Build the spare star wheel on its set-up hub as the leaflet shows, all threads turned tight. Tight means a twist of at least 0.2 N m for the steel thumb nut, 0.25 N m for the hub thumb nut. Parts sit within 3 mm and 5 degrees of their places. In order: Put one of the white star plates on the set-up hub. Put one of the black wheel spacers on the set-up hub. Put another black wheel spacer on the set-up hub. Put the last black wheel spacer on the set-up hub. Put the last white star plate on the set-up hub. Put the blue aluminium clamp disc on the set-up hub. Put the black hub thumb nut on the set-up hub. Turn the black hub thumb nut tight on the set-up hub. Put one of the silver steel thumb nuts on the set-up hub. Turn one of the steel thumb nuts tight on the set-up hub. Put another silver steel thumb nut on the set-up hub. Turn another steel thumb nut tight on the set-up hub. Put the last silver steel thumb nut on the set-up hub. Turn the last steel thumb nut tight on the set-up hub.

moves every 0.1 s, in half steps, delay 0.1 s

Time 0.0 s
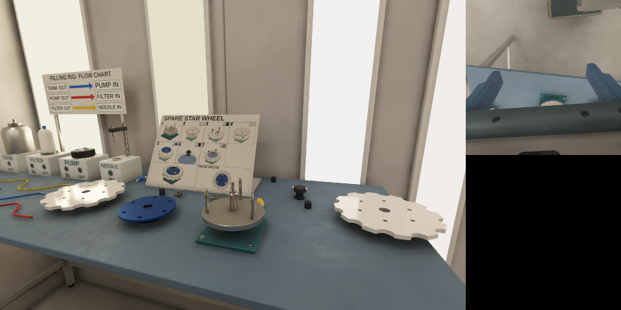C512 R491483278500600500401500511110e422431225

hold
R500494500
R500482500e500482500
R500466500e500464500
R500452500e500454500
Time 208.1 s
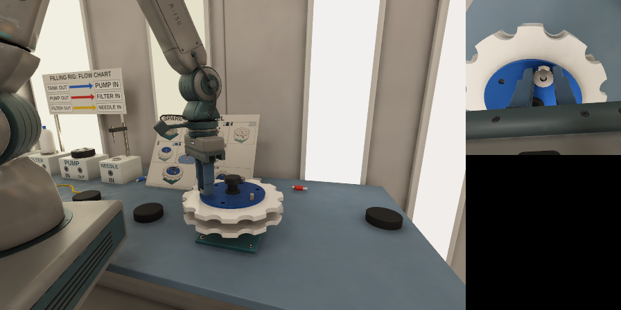C512 R483549374500600500467500594024e446416345

R503500498500624500500
R505500496500624500500
R505500496500624500500
R505500496500624500500e491500515
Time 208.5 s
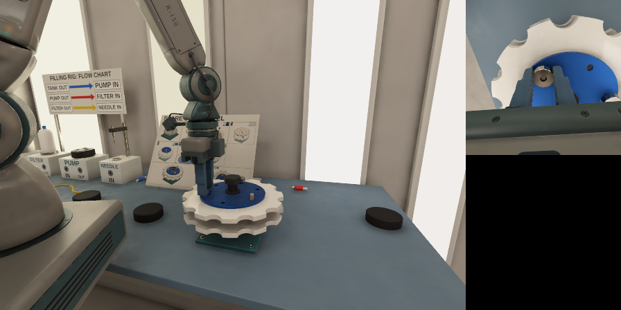C512 R483549374500600500553500584024e443416350

R503498495500624500500
R505498493499624498500
R505498493499624498500
R505498493499624498500
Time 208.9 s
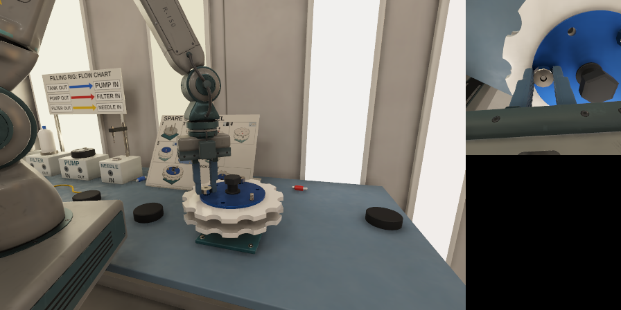C512 R484549374500600501599500511024e441417353

R504498492499624498500e488502520
R504498492499624498500e488502520
R504498492499606498511e488502520
R502498493499524498500e495500504
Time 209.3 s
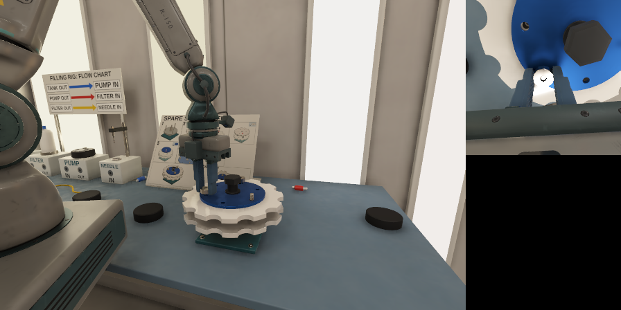C512 R484549374500600501579501438024e439417357

R502498493497434500500
R500500497498386501500
R500502503498376501500
R498500501500376500500
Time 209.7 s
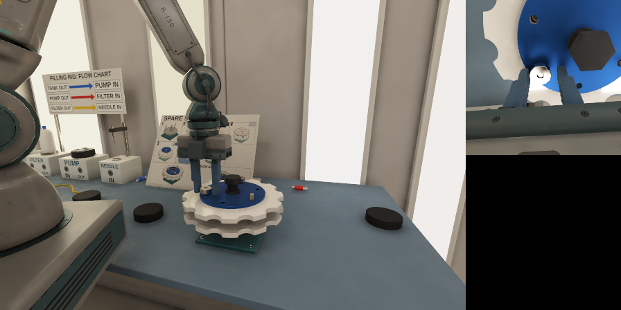C512 R484549373500600500598500478035e440417355

R498500501501376502500
R498500501501376502500
R500500500500376500500
R500500500500376500500
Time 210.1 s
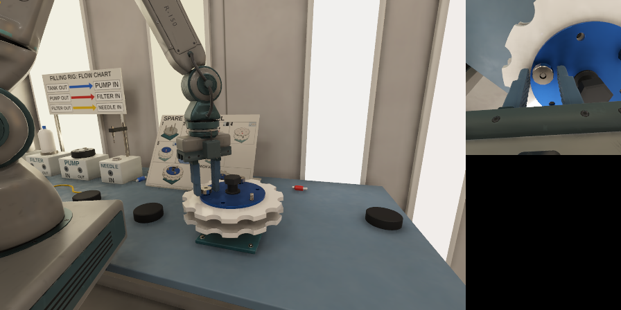C512 R484549373500600500570500572035e443416350

R500500500500376500500
R500500500500378500500
R500500500500378500500
R500500500500376500500e519502475
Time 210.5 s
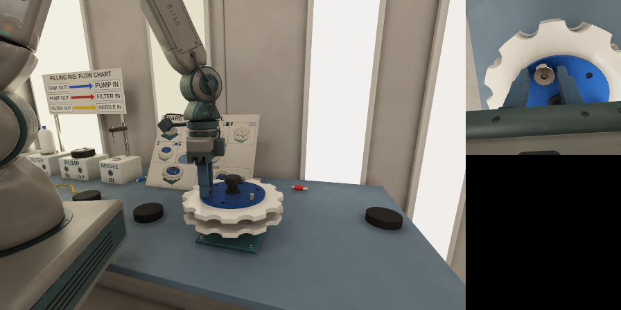C512 R484549373500600500488500599035e445416346

R500500500500376500500
R500500500500376500500
R498500501500376500500
R498500501500378500500
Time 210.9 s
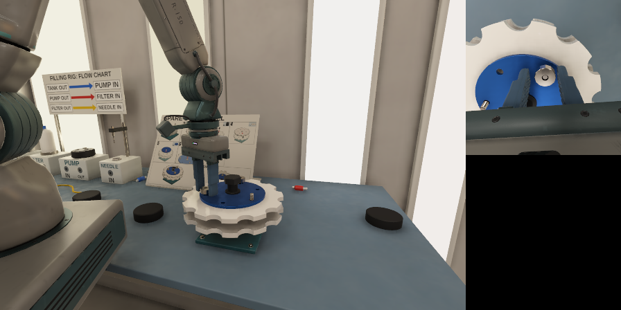C512 R484549373500600500414500552035e449417341

R500500500500378500500
R500500500500376500500
R500500500500376500500
R500500500500376500500
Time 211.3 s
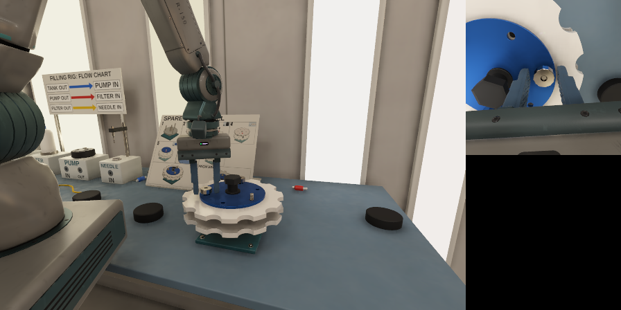C512 R484549373500600500403500476035e451417338

R498500501500378500500e521508468
R498500501502378499500
R500500500502384499500
R500500500500426500500
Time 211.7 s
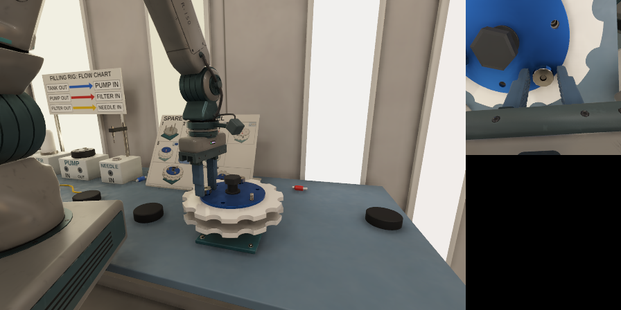C512 R484549373500600500467500406035e456419331

R500500500500472500500
hold
hold
R500500500500548500465
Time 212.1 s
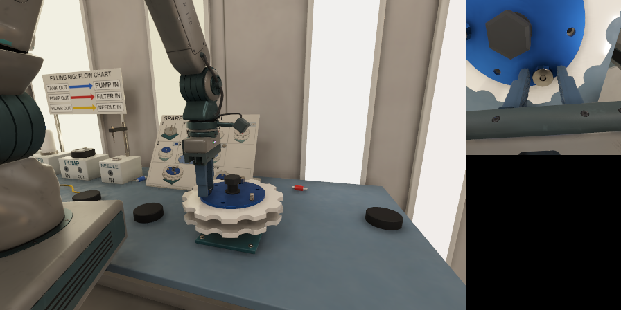C512 R484549373500600500479500402035e457419330

R500500500500592500500
R500500500500612500500
R499500498498614501500
R500500500498616501500
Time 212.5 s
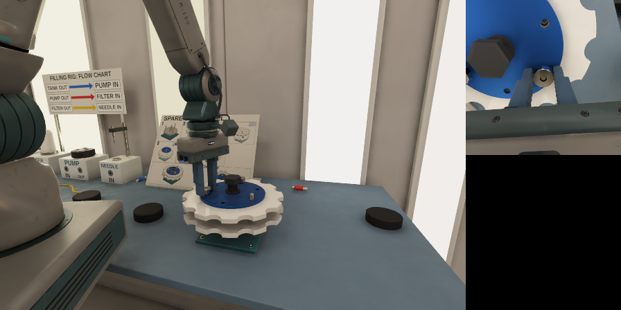C512 R484549373500600500425500434026e454418334

R500500500498616501500
R500500500500614500500e488496517
R502500499500614500500
R502500499500614500500
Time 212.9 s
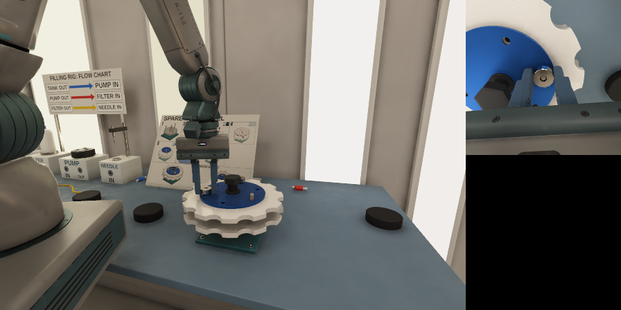C512 R484549373500600500401500511026e450417339

R502500499500614500500
R503500500500614500500
R504500499500614500500
R503500498500614500500
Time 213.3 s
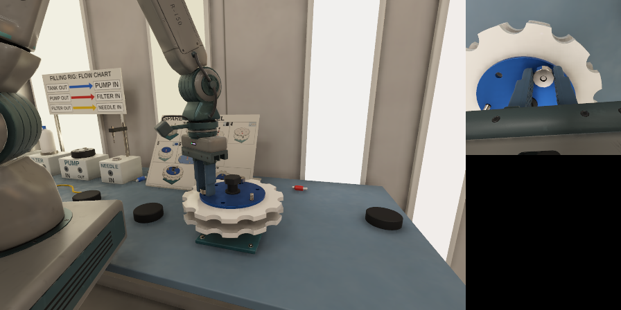C512 R484549374500600500441500580026e447416343

R503500498500616500500
R505500496500616500500e493500513
R505500496500614500500
R505500496500614500500
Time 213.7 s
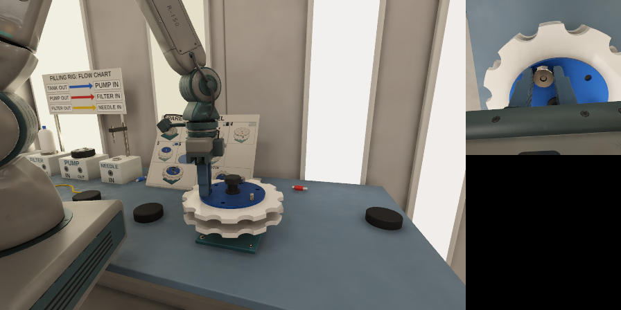C512 R483549374500600500530500596026e445416348

R505500496500614500500
R503500495499614498500
R505498493499616498500
R505498493499616498500e490502516
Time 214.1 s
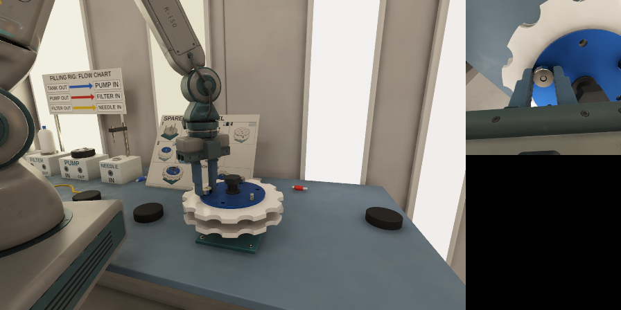C512 R483549374499600501590500543026e442417352

R505498493499614498500e491502515
R505498493499614498500
R503498498499610498500
R506498501499584498500
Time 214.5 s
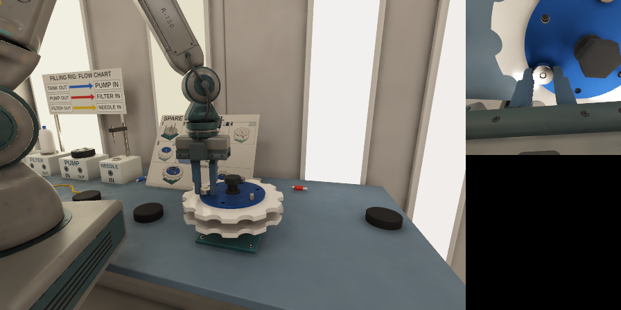C512 R483549373499600500596501472024e440417355

R502500499500482500500
hold
R502500499
hold
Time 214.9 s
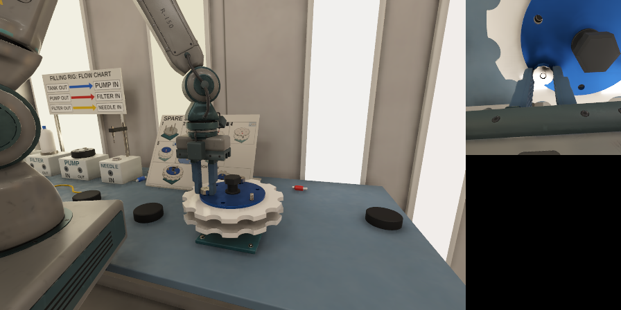C512 R483549373499600500595501469024e440417356

hold
R502500499500524500500
R502500499500550500500
R502500499499562498500
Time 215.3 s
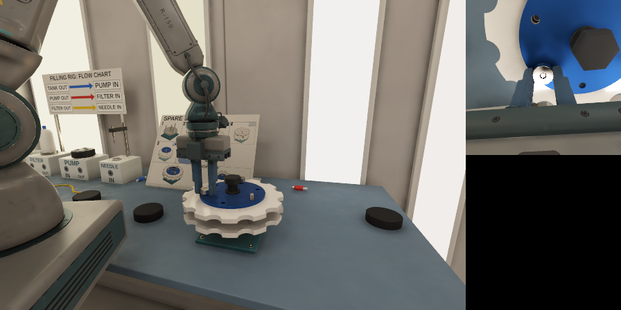C512 R483549373499600500589501455024e439417357

R503500500499558498500
R503500500500538500500
R503500498500516500500
R503500498
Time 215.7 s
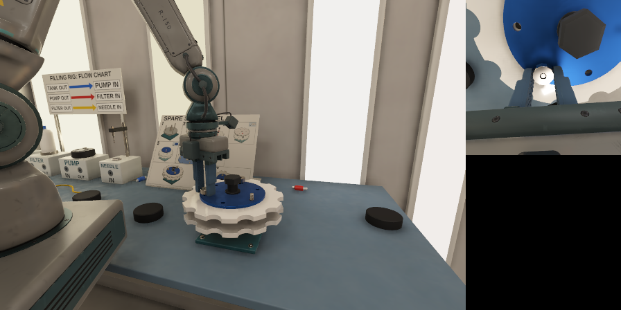C512 R483549374499600500575501434025e438417359

hold
R500500500500500500500
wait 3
R502500499500500500512
hold
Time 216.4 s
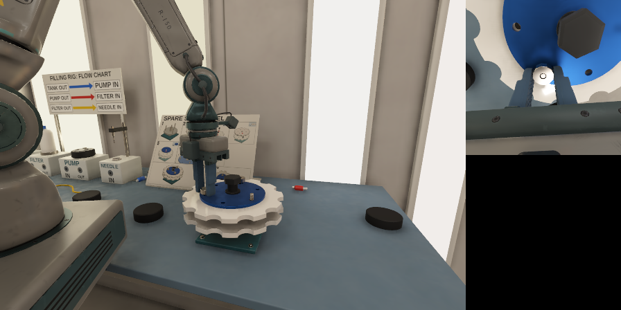C512 R483549374499600500575501434030e438417359

hold
hold
R498498501
R500464500500502500500
R498422501
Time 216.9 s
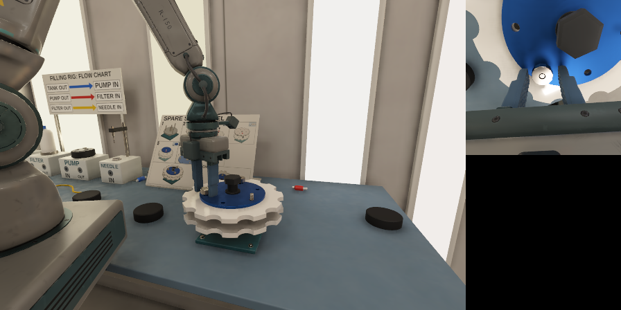C512 R483549374499600500575501434037e436416357

R477420523500480500500
R452448553499452498503
R437476578497432500500
R427488585498426501500
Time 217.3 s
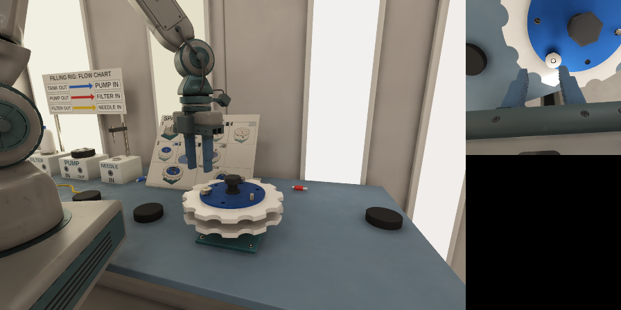C512 R477535381500600500587500451040e426412348

R426492587500424503500
R428492587500424500500
R434494590500424500500
R434494590501424502500
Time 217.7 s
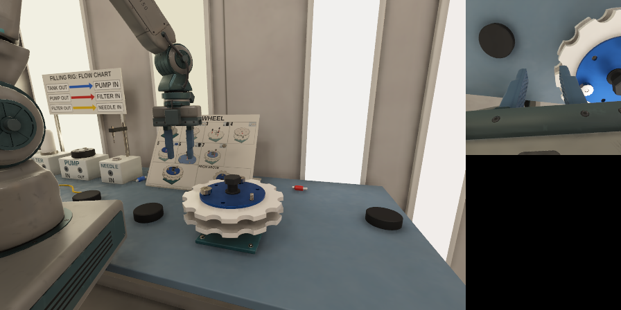C512 R462533398500600499600500504040e423413352

R436494594500424503500
R440492595501424502500
R441494597500424500500
R443494596500424500500
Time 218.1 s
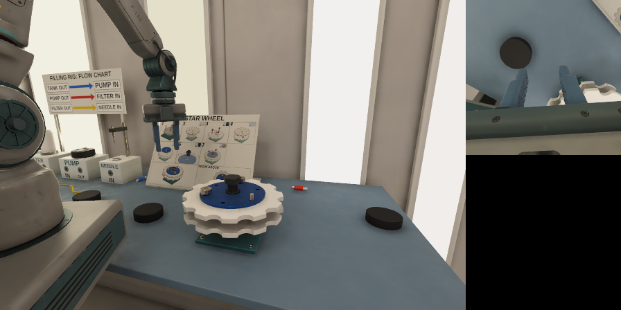C512 R450532416500600498586501551040e421414358

R444494597501424502500
R444492597501424502500
R444492597501424502500
R444494597500424500500e505530555
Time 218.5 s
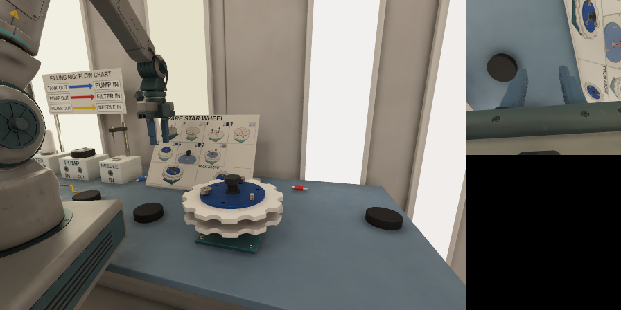C512 R437530438501600499539501592040e420420372

R444494597500424500500
R447494598500422500500
R448494599501422502500
R451494600501424502500
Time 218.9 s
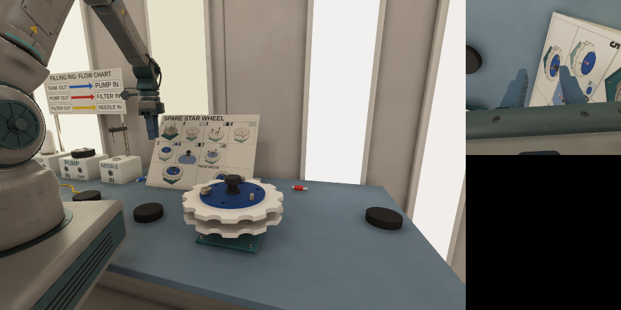C512 R426528456501600499491501600040e421426381

R455494601500424500500
R458494605500424500500
R459494606500426500500
R463494605501426502500
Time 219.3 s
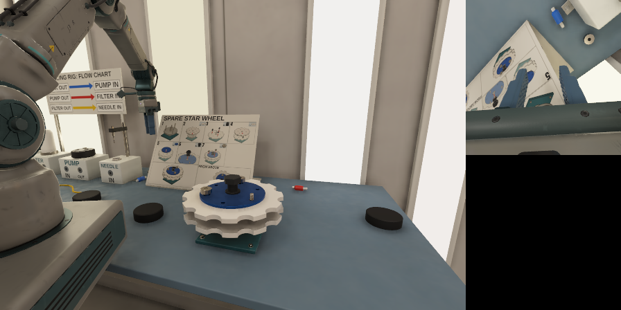C512 R415527480501600499434501575040e420443400

R466502598501428502500
R468512592500434500500
R477538564500454500500
R491568530
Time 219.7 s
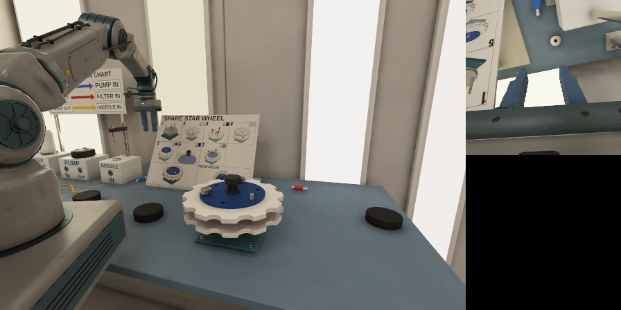C512 R408528500501600499406501535040e417465415

R499582506503496500500
R502584499
R500586500
R502586499500500500500
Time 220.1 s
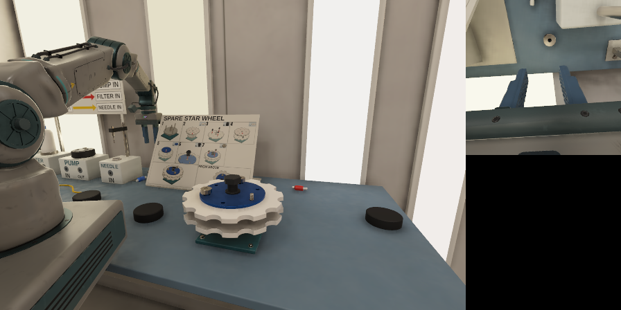C512 R408545502500600500405500531040e417471417

R502586499
R502584499
R500562500
R500526500
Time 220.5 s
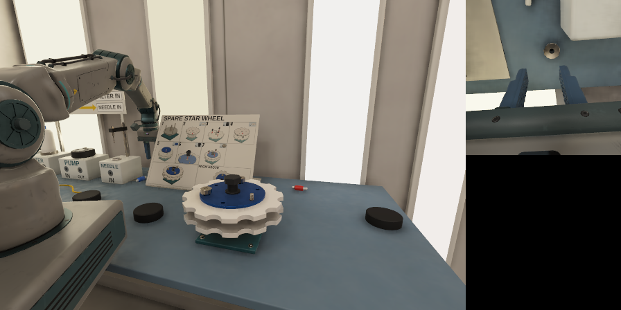C512 R408563502500600499405501531040e417478419

R500502500
hold
hold
hold
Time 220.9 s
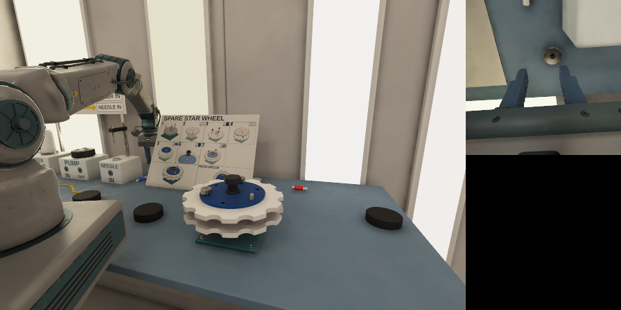C512 R408565502500600500405500531040e417479420

R488506494
R474514490501500502500
R474524490
R485530494
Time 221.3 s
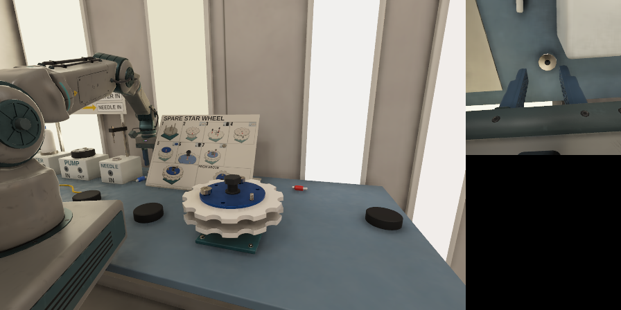C512 R404567501500600500405500531040e416478419

R496536495
R499534498e509520505
R500520500e508516504
hold
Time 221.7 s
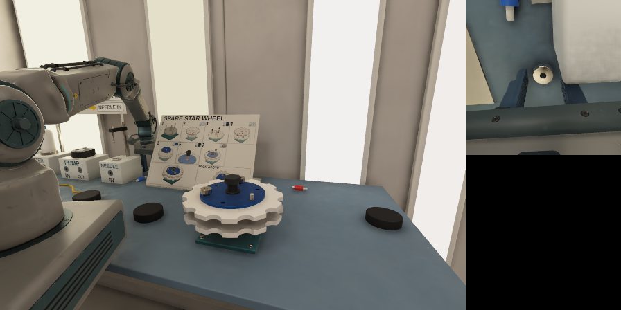C512 R403574500500600500405500531040e416481420

hold
hold
R502500499500500500460
hold
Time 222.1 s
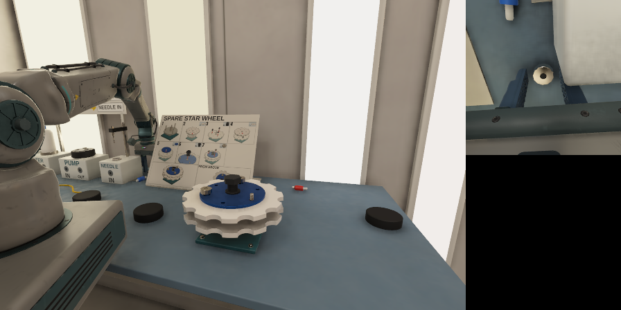C512 R404574500500600500405500531032e417481420

R500500500
hold
R500478500
R502438499
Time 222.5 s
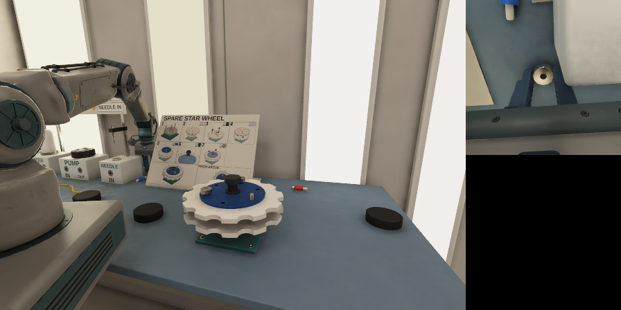C512 R404573500500600500405500531026e417481420

R503406500
R504396499
R504398499
R504400499
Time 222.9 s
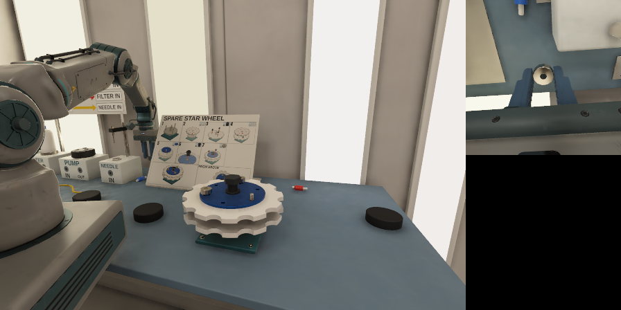C512 R404552500500600500405500531026e417469416

R504400499
R505400496
R513402487
R525404470
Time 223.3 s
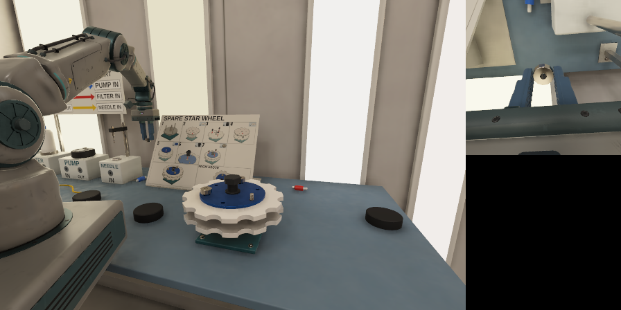C512 R406531499500600500405500531026e417461412

R538412452498500501500
R547420440
R555436431498496501500
R561454422500486500500
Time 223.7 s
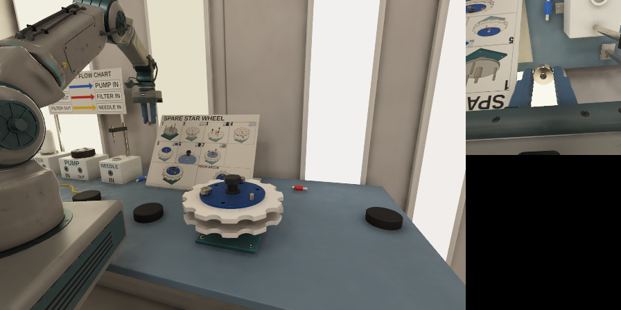C512 R415515487499600500404499530026e423444401

R567472414500478500500
R569486410500474500500e542436424
R569496410497474500500e539446426
R568500411497474500500
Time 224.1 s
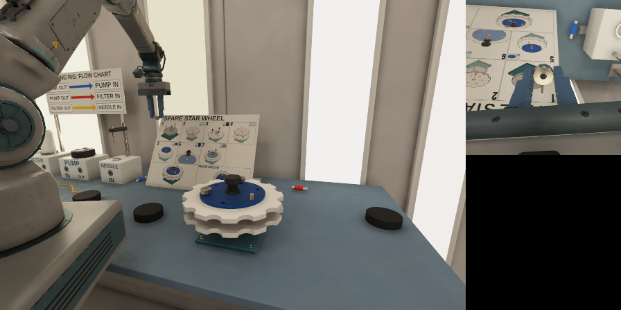C512 R427511471499600501401499515026e430432388

R568500411500474500500
R569498410500474500500
R569496410500472500500
R569498413498472501500
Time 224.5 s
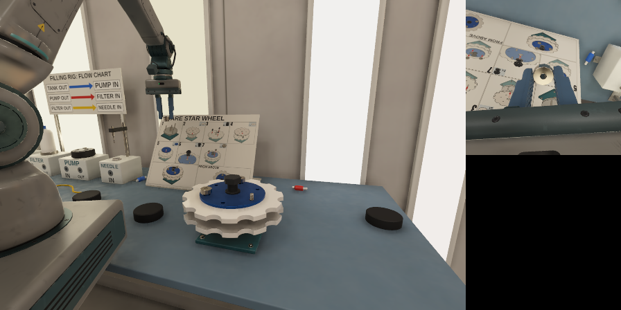C512 R444511450499600500400499493026e435421369

R569500413497474500500
R569500410499474498500
R569498410500474500500
R569498410500474500500
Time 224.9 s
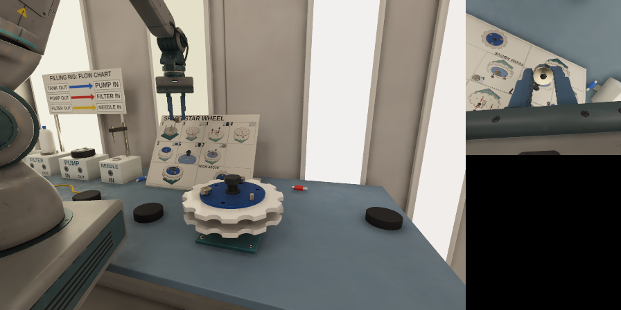C512 R458511431499600500404500474026e435416356

R568498411500472500500
R568500411499472498500
R568498411499472498500
R569500410500474500500
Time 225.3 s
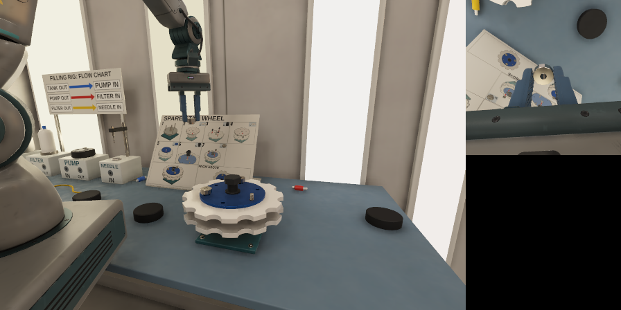C512 R473511413500600500411500455026e433413346

R569500410500474500500
R569504410500472500500
R568510411499470498500
R567520414499470498500
